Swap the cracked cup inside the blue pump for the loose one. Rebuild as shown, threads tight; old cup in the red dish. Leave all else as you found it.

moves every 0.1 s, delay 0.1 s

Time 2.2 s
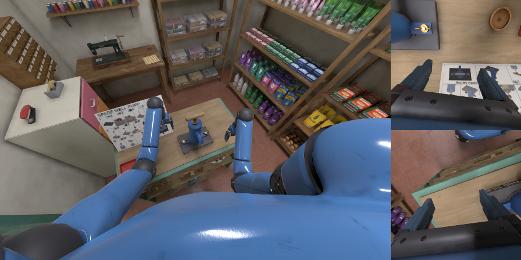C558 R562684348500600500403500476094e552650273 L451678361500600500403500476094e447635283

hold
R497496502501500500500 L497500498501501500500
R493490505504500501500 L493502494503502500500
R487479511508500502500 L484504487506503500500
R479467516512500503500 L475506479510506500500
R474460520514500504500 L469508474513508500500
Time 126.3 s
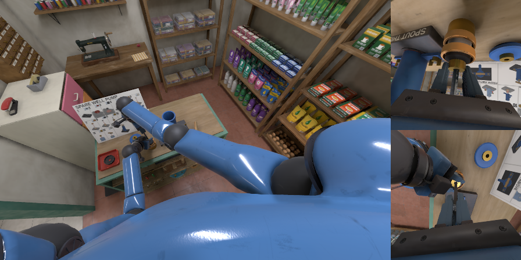C558 R420669352500600500432500573009e484601305 L421698355508571570401500512031e442651238

R500499500500500500495
hold
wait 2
R500499500500478500500
R500499500500456500500
R500499499500449500500
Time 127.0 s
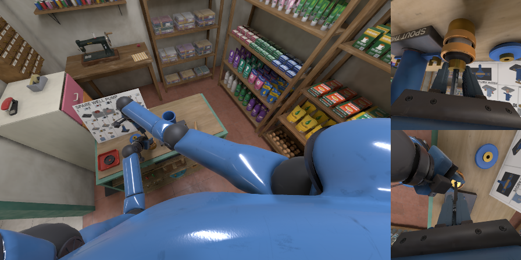C558 R420669352500600500423500564009e484601305 L421698355508571570401500511031e442651238

R500499499500449500500
R500499499500449500500
R500499500501449500500
R500499500500448500500
R500499500500449500500
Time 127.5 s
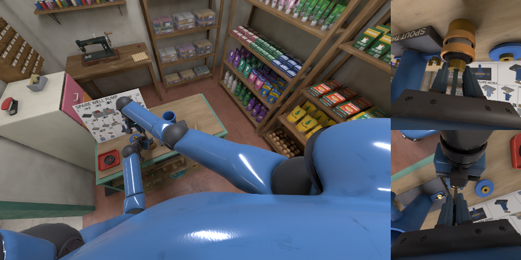C558 R420669352500600500404500472009e484601305 L421698355508571570401500511031e442651238

R500499500500449501500
R500499500500448501500
R500499499500448500500
R499499499500449501500 L500500498
R499499499500449501500
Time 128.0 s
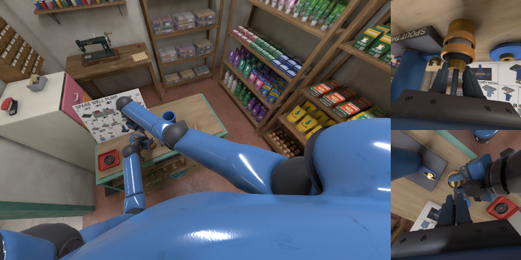C558 R421669352501600500470500405009e484601304 L421698355508571570401500511031e442651238

R500499499500449500500
R500499500500449500500
R500499500500448500500
R500499500500448500500
R500499499500449500500
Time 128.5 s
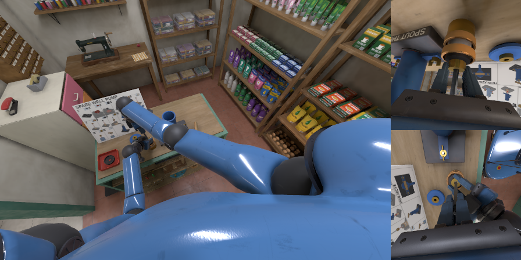C558 R420669352500600500563500422009e484601304 L421698355508571570401500511031e442651238

R500499499500449500500
R500499499500448500500
R500499500500448500500
R500499500499449500500
R501499500500449500500 L501500499
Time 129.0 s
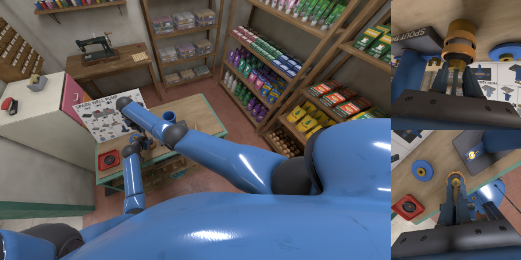C558 R420669352500600500600500509009e484601304 L421698355508571570401500511031e442651238

R501499499500452500513
R500499499500470500500
R500499499500490500500
hold
hold
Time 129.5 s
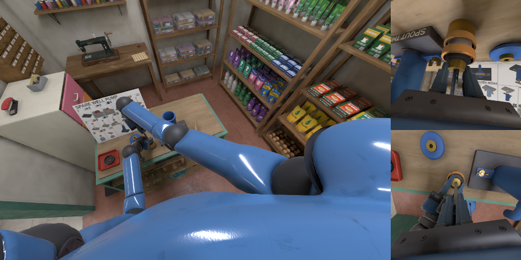C558 R420669352500600500573500568009e484602304 L421698355508571570401500511031e442651238

hold
R500500499500503500500
R500500500500522500500
R500500500500541500500
R501499499500549500500
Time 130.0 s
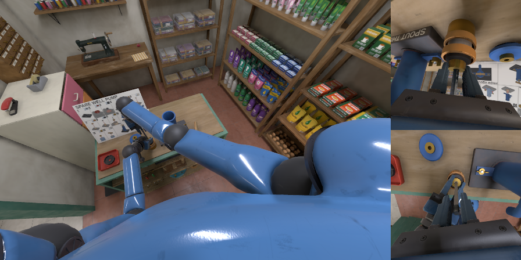C558 R420669352500600500582500557022e484601305 L421698355508571570401500512031e442651238

R501499499500551500500
R500500499500552500500
R500500499500551500500
R500500499500551500500
R500500500500551500500
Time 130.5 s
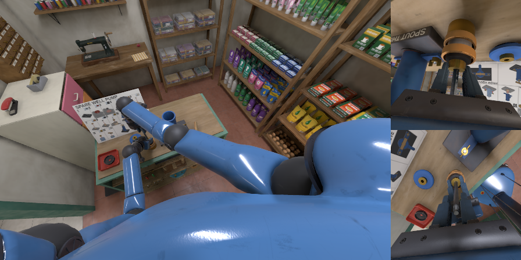C558 R420669352500600500593500464022e484602304 L421698355508571570401500512031e442651238

R500499500500551500500
R500499500500551500500
R500499499500551500500
R500499499500551500500
R500500499500551500500
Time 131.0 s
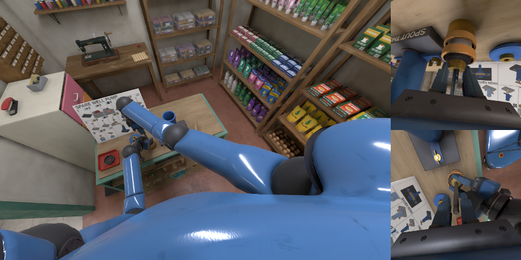C558 R420669352500600500522500403022e484601304 L421698355508571570401500512031e442651238

R500500499500551500500
R500499500500551500500
R500499500500551500500
R500499500500551500500
R500500499500552500500
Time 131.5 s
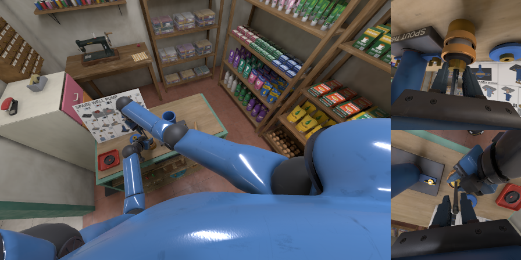C558 R420669352500600500432500427022e484601305 L421698355508571570401500512031e442651238

R500500499500551500500
R500500499500551500500
R500499500500551500500
R500499500500551500484
R500499499500551500500
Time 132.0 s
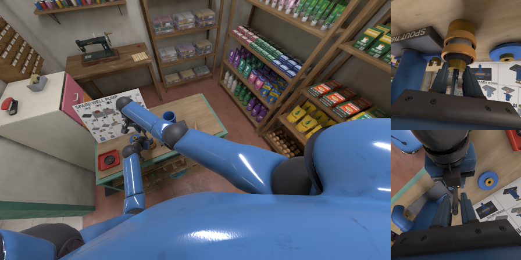C558 R420669352500600500401500517022e484600305 L421698355508571570401500512031e442651238

R500499499500547500500
R500499499500529500500
R500500500501510500500
hold
R500500499500500500500
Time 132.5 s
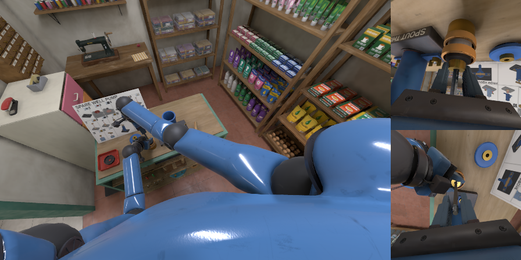C558 R420669352500600500432500573021e484601305 L421698355508571570401500512031e442651238

R500499499500500500491
hold
hold
R500499500500478500500
R500499500499456500500
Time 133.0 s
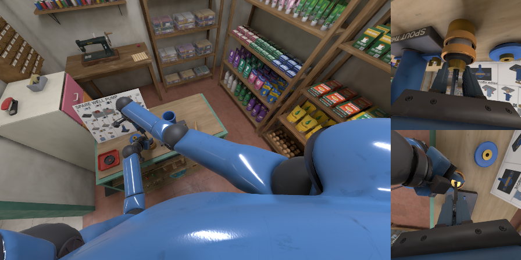C558 R420669352500600500432500574009e484601304 L421698355508571570401500512031e442651238

R500499500499449500500
R500499499500449501500
R500499499500449501500
R500499499500449500500
R499499500500448500500
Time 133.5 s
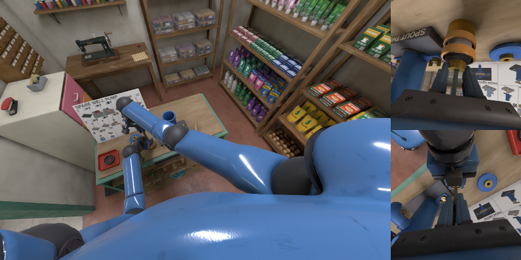C558 R421669352500600500400500491009e484602304 L421698355508571570401500512030e442651238

R500499500500448500500
R500499500500449500500
R500499499500449500500
R500499499500449500500
R500499499500449500500
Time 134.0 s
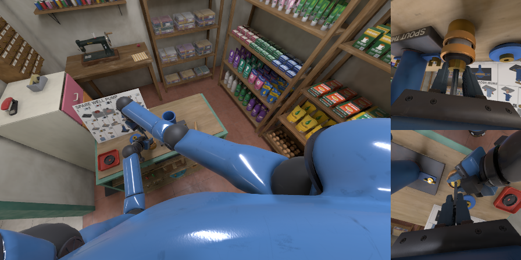C558 R420669352500600500452500412009e484601304 L421698355508571570401500511030e442651238

R500499499500448500500
R500499499500448500500
R500499499500449500500
R500499500500449500500 L501500499
R500499500500449500500
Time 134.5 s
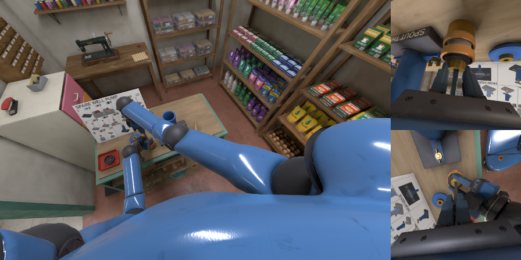C558 R420669352500600500546500411009e484601304 L421698355508571570401500511030e442651238

R501499499500448500500
R500499499500448500500
R500499499500449500500
R500499500500449500500
R500499500500449500500
